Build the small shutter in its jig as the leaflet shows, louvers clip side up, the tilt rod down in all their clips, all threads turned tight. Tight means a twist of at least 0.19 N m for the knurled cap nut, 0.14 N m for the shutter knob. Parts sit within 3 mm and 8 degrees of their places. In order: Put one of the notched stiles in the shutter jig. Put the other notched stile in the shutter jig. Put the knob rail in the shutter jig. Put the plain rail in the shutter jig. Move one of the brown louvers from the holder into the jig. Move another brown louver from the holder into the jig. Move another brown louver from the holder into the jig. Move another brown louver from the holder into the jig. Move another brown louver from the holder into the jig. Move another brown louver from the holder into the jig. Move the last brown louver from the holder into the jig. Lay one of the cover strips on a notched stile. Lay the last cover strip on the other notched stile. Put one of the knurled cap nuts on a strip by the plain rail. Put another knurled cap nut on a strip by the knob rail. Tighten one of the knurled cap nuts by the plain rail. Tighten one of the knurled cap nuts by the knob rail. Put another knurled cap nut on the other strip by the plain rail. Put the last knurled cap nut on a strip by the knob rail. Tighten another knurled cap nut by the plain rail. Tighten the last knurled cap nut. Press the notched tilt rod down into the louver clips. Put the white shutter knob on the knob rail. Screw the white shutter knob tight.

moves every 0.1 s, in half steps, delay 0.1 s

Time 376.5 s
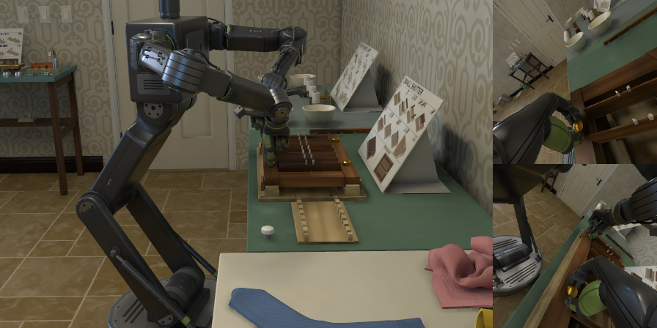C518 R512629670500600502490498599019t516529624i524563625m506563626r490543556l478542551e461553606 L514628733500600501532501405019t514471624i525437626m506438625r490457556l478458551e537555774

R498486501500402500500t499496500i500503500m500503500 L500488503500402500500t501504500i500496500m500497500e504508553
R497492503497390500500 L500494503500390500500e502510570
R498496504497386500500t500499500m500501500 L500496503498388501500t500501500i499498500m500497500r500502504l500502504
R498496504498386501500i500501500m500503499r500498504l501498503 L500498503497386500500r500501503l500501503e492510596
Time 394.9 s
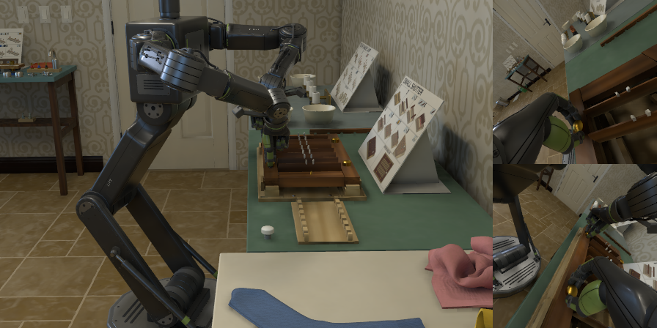C518 R512629670499600503502497600018t515529625i524562626m506563626r490542556l478542550e459552605 L514629733500600501520501402019t515471624i524437625m506438626r489457556l478458551e536552771

R500486503499430498500t499496500i500504500m500505500 L500486503500430500500t500503500i500497500m500497500
R500488503500406500500t500496500i500506500m500504500r500500503l500499503 L500490503500406500500i500498500e505508555
R498492504498392501500t500498500i500504500m500502500r500499504 L500494503499392498500m500496500r500501502l500501502e504506569
R497494503498386501500i500501500r500497504l501498506 L500496503499388498500r500502504l501502503
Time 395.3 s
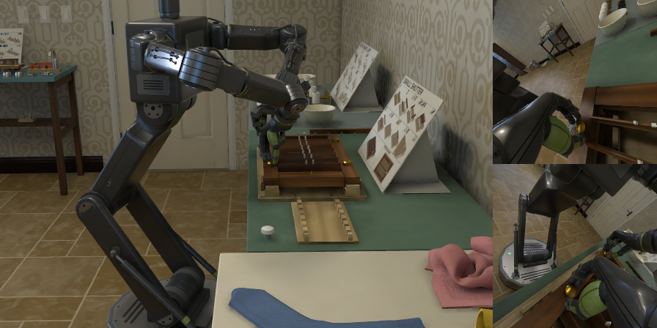C518 R512628671499600502441498581028t515525625i524569626m506568626r490542559l478541553e473553613 L514627733500600501576501435025t515473624i524434625m506434626r489457557l478459552e537554782

R497496503498384501500r500498505l500499503 L498498504498386501500i500499500r500502506l501503504e495508593
R497498503497386500500t500501500r500499505 L497498503498388501500m501499500r500500504l501501504
R497498500497384500500l500500502e562488561 L498498501499386498500r500500504l500500504e480502603
R497498500497384500500r500500502 L498498501499386498500e473494607
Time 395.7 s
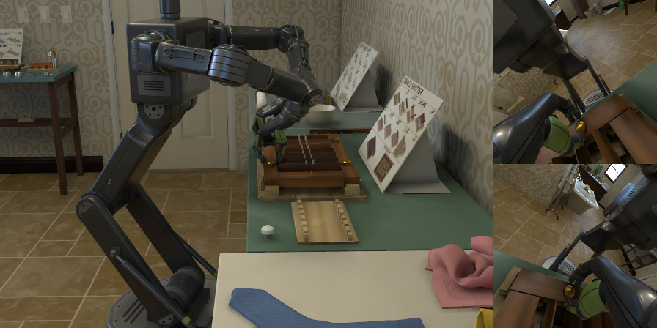C518 R512628671499600502402499517027t515526625i524568626m506568626r490540564l478540556e484553623 L514627733499600501600501505027t515474624i524433625m506432626r490459562l479461556e536555797

R497498500497386500500r500500502 L500498503499386498500r500500502
R497500500497398500500l501500502 L498500501497400500500r500500502l501500501e467488583
R499500498497412500500 L497500500497414500500l501500501
R499502498498420501500 L497502500499420498500r500501501e480462536
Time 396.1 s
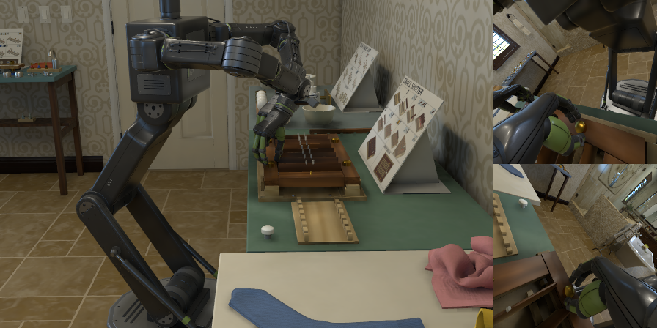C518 R512628671499600500424499434026t515526625i524568626m506568626r490540566l479540559e493549633 L515627734500600499559501580027t515474624i524433625m507432626r490459565l479461559e528552821

R499504498500430500500l500499501 L497504500499430498500
R499506498499440498500 L497504500500440500500e488492523
R497506500499444498500 L494506499500444500500
R497504500500446500500 L496506498500446500500
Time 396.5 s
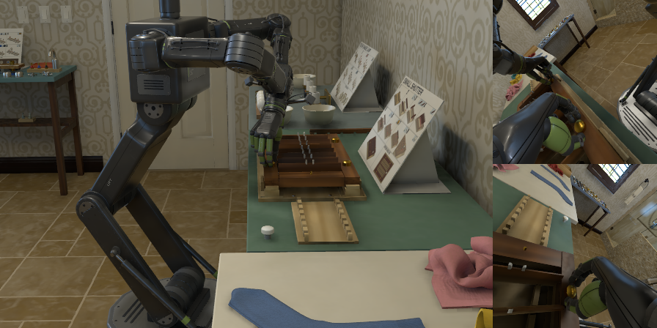C518 R512629671499600500465500406026t515526625i524568626m506568626r490540566l479539560e494547635 L514628734500600499515501599027t515474624i524433625m507432626r490460566l479461559e525549826

R497502500500464500500 L499500498499462498500e477566529
L499498498499484498500
R498498501500498500500
hold
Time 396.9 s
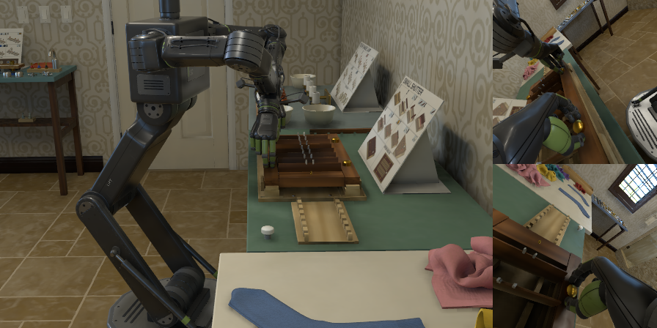C518 R512630671499600500481500402026t515526625i524568626m506568626r490540566l479539560e494546635 L514629734501600498498502600027t515474624i524433625m507432626r490460566l479461559e522558830

hold
hold
Rt500506500i500493500m500494500 Lt500496500i500504500m500506500
hold
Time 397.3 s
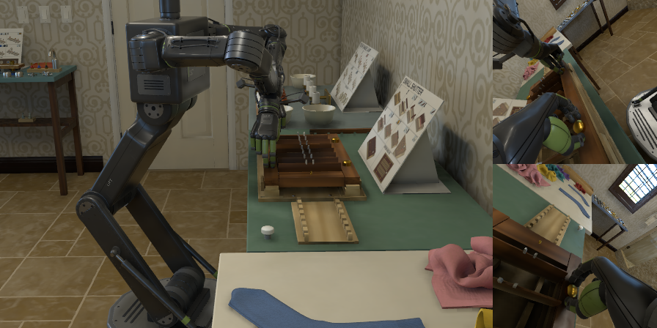C518 R512630671499600500480500402026t515527625i524568626m506568626r490540566l479539560e494546635 L515629733501600499498501600026t515474624i524433625m507432626r490460566l479461559e522558830

Ri500493499m500494499 Lt500496500i500504500m500506500
Ri499496499m500498499 Lt500501500i500505500
Rt501513496i498492497m500493497r500501498l500501498 Lt500497499i499501500m500503499
Rt502523492i498488496m499490495r500500497l501500497 Lt501486496i499505498m499507497r500500498l500500499
Rt503528489i498486495m499487494r500500497l501500497 Lt502476493i498509497m499510495r500500497l500500497
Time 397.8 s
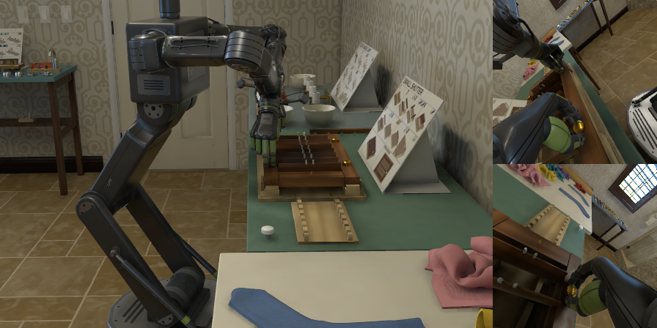C518 R512630671499600500480500402017t514530625i524562626m506563625r490540565l479539558e494546635 L515629733501600499498501600019t515472624i524437625m506438626r490460565l479461559e522558830

Rm499488495r500500497l501501497 Lt503474491i498511496m499512494
R496498498500510500500t504526490i497486495r500500497l501500497 L497498500500510500500t503475491i498512496r500500497l501499497e507484489
R497498497500532500500r500500497l500500498e503504503 L497500500501532502500i498513496m500512495r500500497e518460478
R497498497500552500500r500500497l500500498 L497500500501550502500l501499498
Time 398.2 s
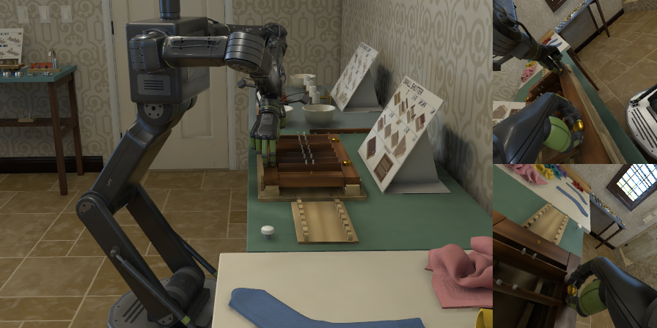C518 R512630671499600500474500403016t514531624i524561626m505562625r491540561l479540555e494546635 L515629734501600499505501600016t514469624i524437625m506439625r490460562l479460556e523556829

R497500497500560500500 L499498498500558500500r500499497l500500498e517484473
R497500497500564500500r500501497l500501498 L497500500500564500500e512520477
R496498498500570500500 L496500501500572500500i498514495r500499497l500500498
R496498498500576500500 L496498501500576500500
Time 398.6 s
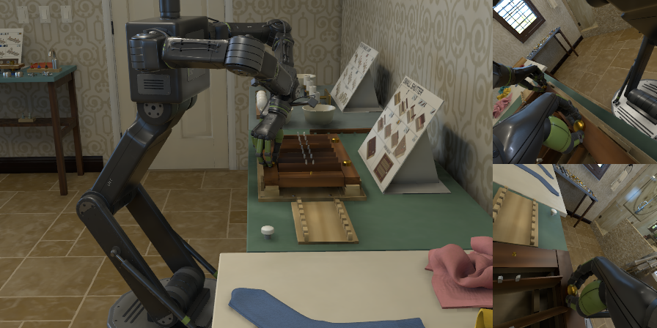C518 R512630671499600500429499430016t514531624i524561626m505562625r491541558l479540552e494549634 L515629734500600499554501584016t515469624i524437625m507439625r490459558l479460553e527554822

R497500497500588500500r499501499l500501499 L494498499500588500500
R497500497502602499500 L494500499500602500500r500499499l500499499e535512416
R496498498502610499500e465516456 L496498501500610500500
R496498498500612500500r500501499l500501499 L496498501502612499500
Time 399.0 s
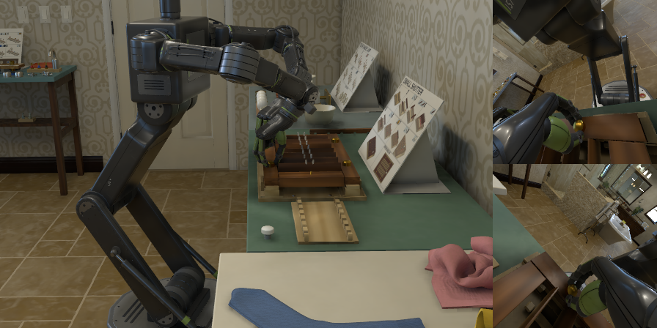C518 R512630671498600501401498486016t514531624i524561625m505562625r490541557l478541552e491553630 L515629733499600499593501535016t514469624i524437625m507439625r490458557l478459552e532557811

R497500500500614500500 L496498501502614499500r500499499l500499499
R497498500502614499500 L497498503502614499500e514496399
R497498500502612499500e428500440 L498498504502612499500
R498498501502612499500 L499498506502612499500
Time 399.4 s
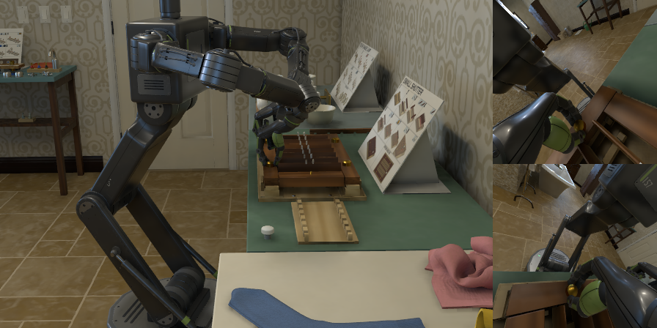C518 R512630670499600502432498573015t511531624i525561625m505563625r490542556l478542551e476555615 L514629733499600500582501443016t519469624i524437625m506441625r490457556l478458551e537556784

R500498503502614499500t509526490m500487494r500501500 L502498506502612499500
R501498504502614499500 L502498506502612499500t495475490m500507496e496480437
R501498504502584499500t512525491m500485494 L503496507502584499500t492476491m500505497
R503498503502538499500 L505496506500538497500
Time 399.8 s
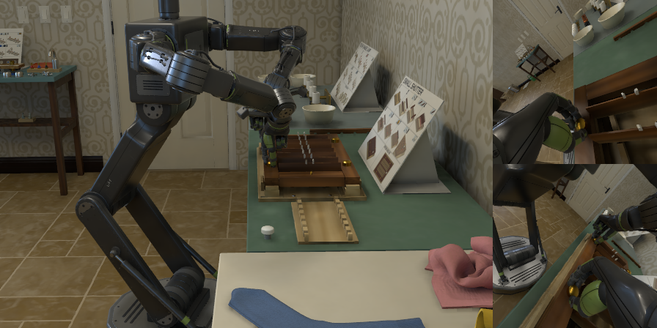C518 R512630670499600502497498600014t507532623i524558625m506564626r490543556l478542551e462554606 L513629733500600501524501403014t520469624i524435625m506445623r490457556l478458551e537555773

Rt516526490i497491496m499484493 L507498505t494476491i498516494m500501499
Lt500477491i498518494m500502500
Rt514525491i498491497 Lt503479492
R503498503499498498500t508512497i499495498m500492497 L508496504499496498500t502490497i499508498m500501500
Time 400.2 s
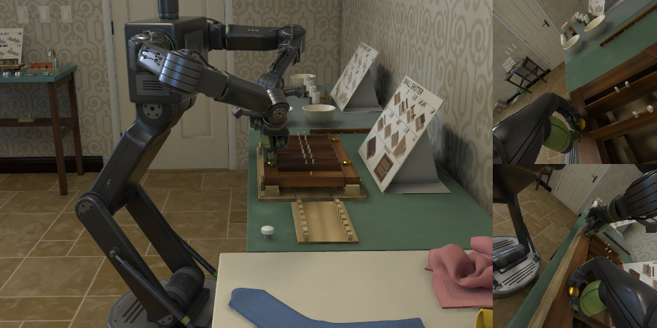C518 R512630671500600503506497600014t507532623i524558625m506564626r490543556l478542551e458553605 L513629733500600502515502401011t512467623i524436625m506447623r490457556l478458551e536554771

R504496502499492498500t500499500i500499500m501500500 L508496504499490498500t501500500i499500500m500500499
R504492502500468500500t500498500i500502500m501502500 L508494504499466498500t500502500i499497500m500497499
R503488500500438500500t500496500i500504500m500504500 L507488502499436498500t500503500i500495500m500495500
R501488502499424498500t502495500i500507500m500505500r500499502l500499502 L505488503499422498500t500503500m500496500e504504540
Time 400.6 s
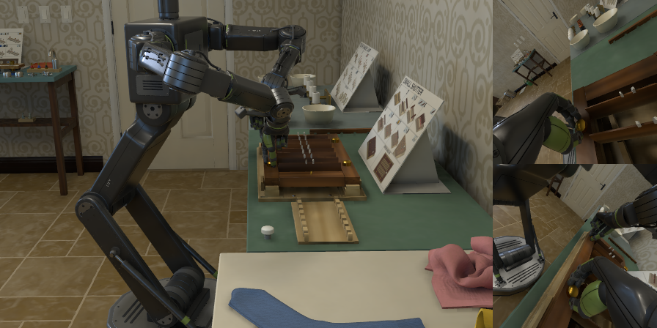C518 R512629670499600503489497599019t507530624i525561625m507566626r490543556l478542551e460554606 L513628733500600502533502405016t512470624i523434626m506443623r490457556l478458551e537554772

R498492504497426500500t505496501i499506500m500503500r500497504l500499503 L503494503499426498500i500499500e504500543
R497500503498430501500t506498501i499505500m500499500r500498506l500499503e556500535 L498500501499430498500i500501500m500500499
R496508501500436500500t505500500i499502500m500498499r500499503l501498505 L497508500499434498500
R497506503500454500500r500500502 L498508501499450498500
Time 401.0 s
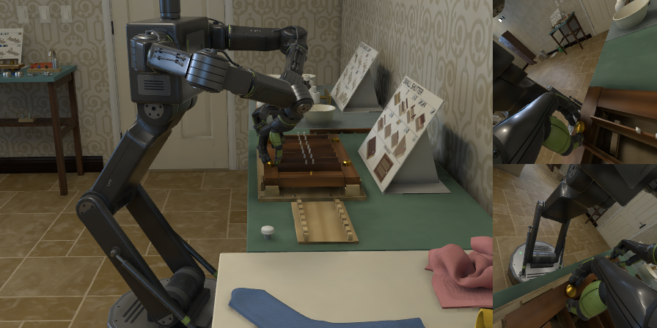C518 R512629670499600502434498575028t513526624i524568625m506568626r490540561l478540555e475554614 L514628733500600501580501440022t512472624i524432626m506440623r490457556l478458551e537556783

R497504503498478501500t502500500i500499500r500500502l500500503 L500504503498476501500
Rl500500502 Lm500502500
Rr500500502
R498498501r500500502 Lt501499499
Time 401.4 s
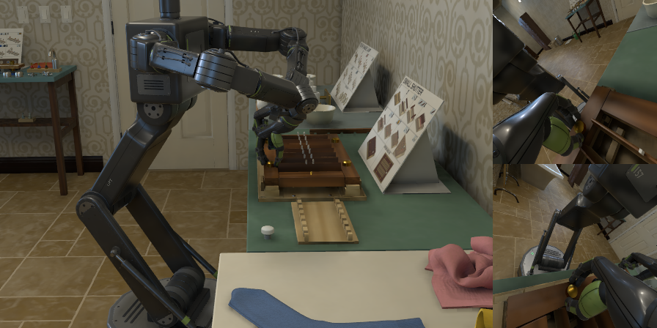C518 R512630671499600502427498569027t514526624i524567625m506568625r490540564l478540558e477555616 L514629733499600501586501449022t512473624i524432626m506440623r490457556l478458551e537557786

Rt501500500r500500502l501500501
Rr500500502 Lm501501499
R501498504t501500500
Lt501499500
Lm500502499
hold
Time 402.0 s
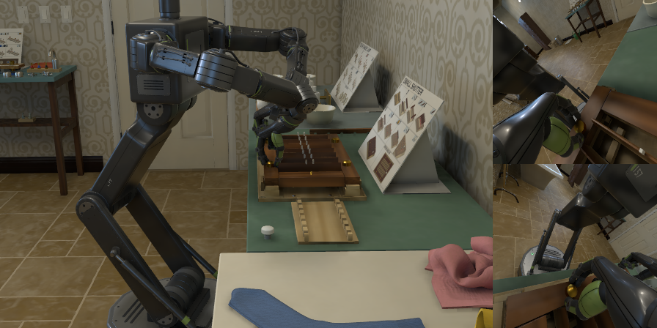C518 R512630671499600502427498569027t515526624i524567625m506568625r490540566l479540559e477555616 L514629733499600501586501449022t513473623i524432626m507440622r490457556l478458551e537557786

hold
Rt500504500i500496500m500496500 Lt503502502i500506500m500496503r500503510l501503509
Lm500495503
Rt500504500i500496500m500495500 Lt502502501i500506500
Rt500504500i500496500m500495500 Li500504500
Rt500499500i499500500m500495500 Lt500488497i499506498m499505498r500499499l500500499
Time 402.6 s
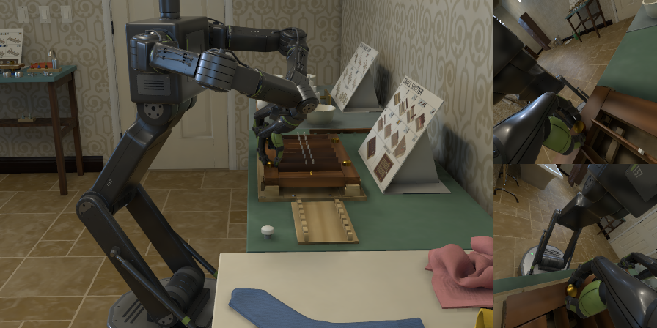C518 R512630671499600502427498569020t515528624i524564625m506564625r490540566l479540559e477555616 L514629734499600501586501449024t515475625i524437626m507435625r490460566l479461559e537557786

Rt500506498i499498499m500498499 Lt501478494i498510496m499510496r500500497l500500497
Rt501516495i499494498m499495497r500500497l500500498 Lt502477493i498511496m499510496l501500497
Rt502523493i499490497m499492496 Lt502483495i499510497m500505498r500500497l501499497
R497498503500512500500t501517495i499492498m500493497r500500497l500500497 L498498501500512500500m500505498r500500497
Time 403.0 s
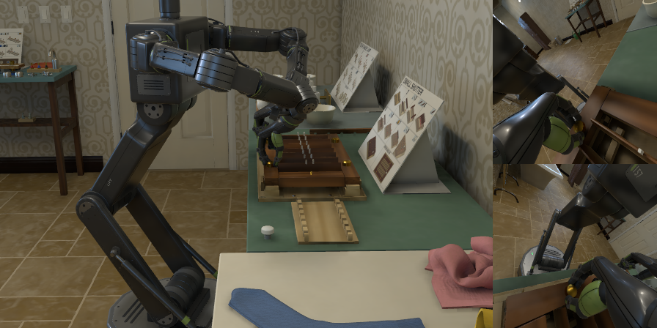C518 R513630671499600502427498569017t515530624i523563625m506562625r490540564l479540558e477555616 L514629733499600501586501449017t515470624i524438626m506439624r490460563l479461557e537557786

R497498503500554500500t501517495i499491498m500492497r500500497 L497498503499554498500i498511496r500500497l500500498
R497498503502594499500r500500497l501500498 L498498504499594498500r500500497l500500498e499486434
R497498503502612499500t505520493i498491497m499490496r500500497l501501498 L498498504502612499500t500482495m500506498l500500498
R497496503502604499500t508523492i497490496m499489495r500500497l500501498 L500498503502604499500t498480493i498512496m500506498r500499497l500499498
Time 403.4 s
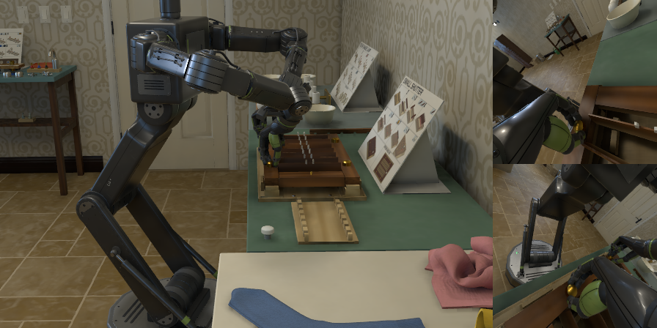C518 R512630671499600502469498595016t510531624i524561625m506562625r490540561l479540555e464554608 L514629734500600501551501414017t519470624i523438625m506440624r490460559l479460554e537555775

R498496504502562499500t511524492i497489496m500488495l500500498 L501498504500560500500t496478492i498514495m500507497l500499498
Rr500501497l500500498 L501498504500520500500t495477492i498515495
Rt511524491i498490496l500501498 Lt494477492r499499499l500499499
R501496504500500500500t512525491m499488494 Lt493477491
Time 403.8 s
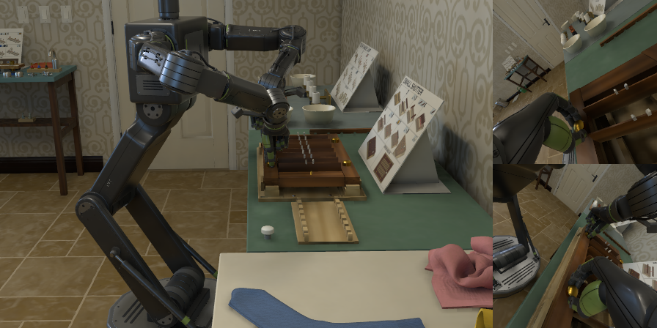C518 R512630671500600502506498600015t510531624i523560625m507562625r491541558l479540553e458553605 L514629734500600501516501401016t521470624i523437626m505441624r490459557l478459552e537554772

R500496503t508518495i499493498m499491497 Lt496484495i499511497m500505498r500499500
R500496503500494500500t502505499i499498499m500497499l500499500e507492502 L500498503500494500500t498495499i500503499m500501499r501500500
R500494503500482500500t499499500i500501500m500501500r500500501l500499501e515494506 L500496503500482500500t500501500i500499500m500499500l500501500
R500490503500452500500t500497500i500503500m500503500 L500490503499452498500t500503500i499497500m500496500r500501500e502500519
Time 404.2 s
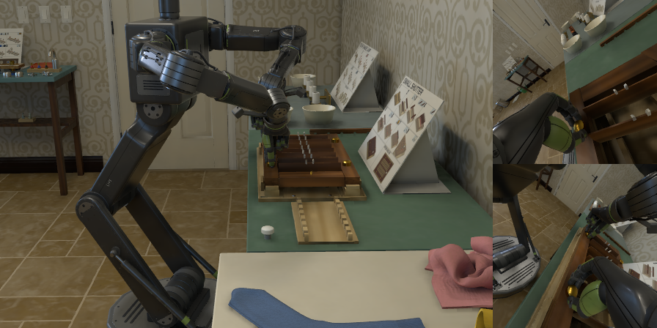C518 R512630671500600503504497600016t510530624i524561625m507563626r491541557l478541552e459553605 L514629734500600501518501402016t521470624i524437626m505441624r490458557l478458551e537554772

R500486503500428500500t500496500i500504500m500504500 L500488503499428498500t500503500i499496500e504498537
R500488503499426498500 L500492503500426500500i500497500e504504543
R497498503497432500500t502498500r500500502l500500502 L498498501500430500500t498501500i500498500m501497501r500501502l500500501e503508542
R497506503498434501500t503500500i500502500l501499504 L497504500500434500500t496501500m501497501r500500506l501501505
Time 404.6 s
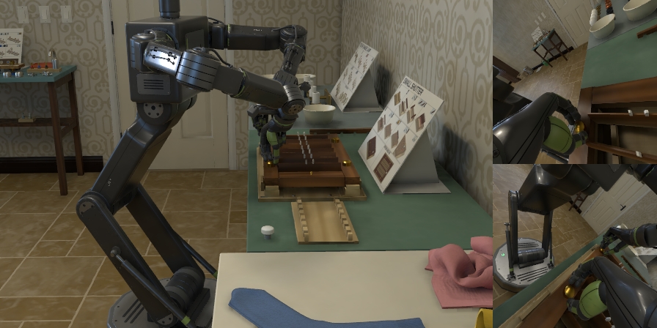C518 R513628671500600503460497592025t510526624i524565625m507567626r491541558l478540553e468553610 L515627734500600501559501419024t521473624i523433626m505437624r490459557l478459551e537555778

R498510501498442501500t503500500r500499506l500500503 L497508500498444501500m501497501r500500505
R498506501500466500500t503500500l500500503 L498506501498466501500t497500500i501500500r500501504l500501503
R498500501500490500500r499500504l500500502 L500502503t498500500m500498500r500500502l500500502
Rr499500502 Lm500499500r500500502
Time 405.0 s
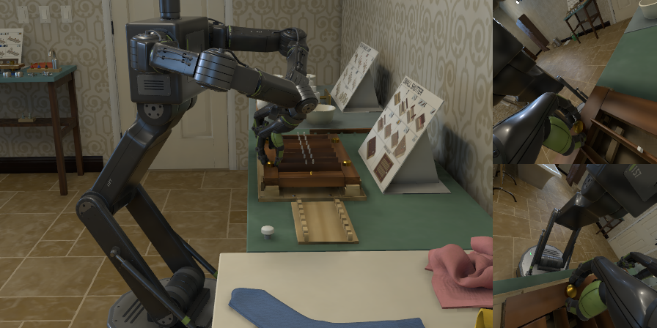C518 R512630671499600503428497569026t514526624i524567625m507567626r491540564l478540557e477555616 L515629734499600501586501449026t516474624i524433626m506433625r491461563l478461556e537557786

Rr500500502l500500501 Lr500500502l500500502
Rl500500501
Rr500500501 Lr499500502l500500502
L500498503
Rl501499501 Lr500499501l501500501
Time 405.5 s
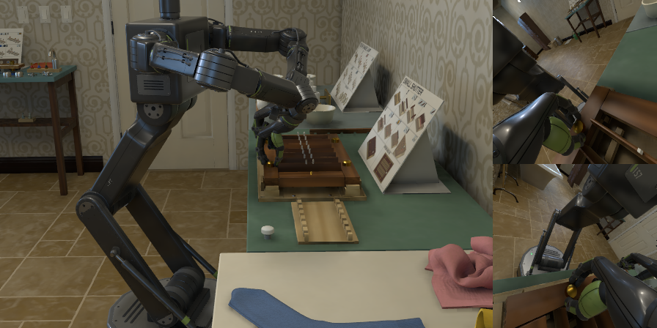C518 R512629671499600502428497569026t515526624i524567625m507567626r490540566l478540559e477555616 L514629734499600501586501448027t515474624i524433626m506433625r490461565l478461559e537557786

L500498503
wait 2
Rt500504500i500496500m499494499 Lt500495500i500507499m500504500
hold
Rt500504500m500495500 Lt500495500i500506500m500504500
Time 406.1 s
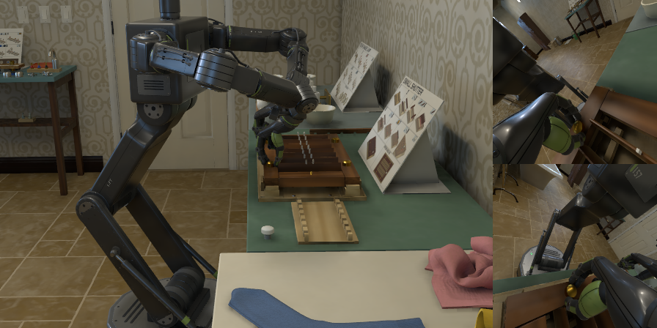C518 R512629671499600502428497569022t515527624i524565625m506564625r490540566l479539560e477555616 L515629734499600501586501448022t515472624i524436625m506435625r490460566l479460560e537557787

Rt500499500i500496500m500501500 Lt500501500i499500500m500504500
Rm500501500 Lt500498499i499501499m501500500
Rt500502500i500501500m500499500 Lt501487496i499506498m500504498r500500498l500500499
Rt501512497i499497498m500493498r500500498l500500499 L498500501t502478493i499510497m499508496r500500497l500500497
Rt502519494i498493497m500490496r500500497l500500497 Lt502474491i498512496m499511495
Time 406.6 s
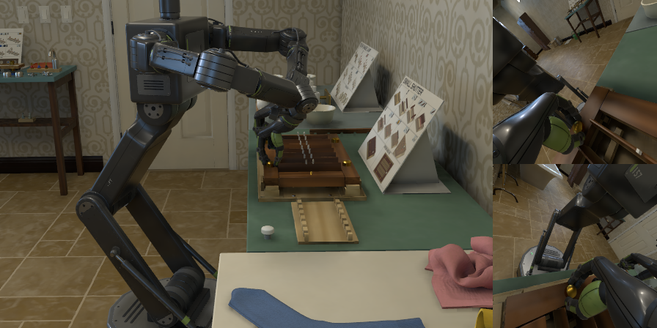C518 R512629671499600502428497569021t515527624i524563625m506564625r490540566l479539560e477555616 L515629734499600501586501448019t515471624i524438625m507437625r490460566l479460559e537557787

R498500501500510500500t501511497i499495498m500494497r500500497l501500497 L497498503500510500500i498512496r500500497l501500497
R497500503500552500500t501512497i499494499m500493498r500500497 L494498502500552500500r500500497e501490456
R497498503500594500500t501515496i499493498m499492497r500500497l501501497 L493498501500594500500l500500498
R497498500500612500500t502518495i499492498m499492497r500500497 L493498501502612499500r500500497l500500498e495486427
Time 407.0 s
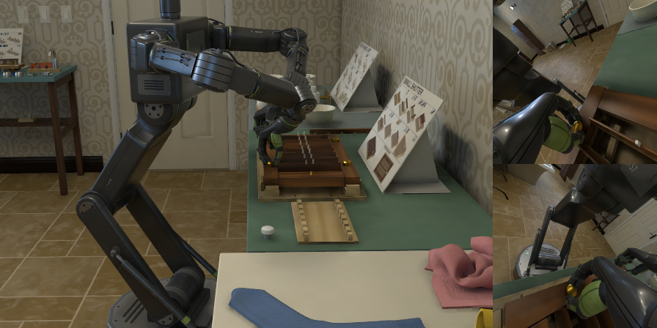C518 R512630671499600502449498586017t513530624i524562625m507562625r490540562l479539556e469554610 L515629734499600501569501428016t518470624i524439625m506439624r491460561l479460555e537556779

R498498501502604499500t506520494i498492498m499490496r500500497l500500498 L497498503500606500500
R500498503502562499500t509522493i498491497m499487494r500501497l500500498 L498498504500564500500t492477491i497513495m500507497r499500497l500499498
R498498504500522500500t511521493i497488496l500500498 L499498506500522500500t489478491r499499498l500499498
Rt513521493r500501498l500501498 L500498503t487478491
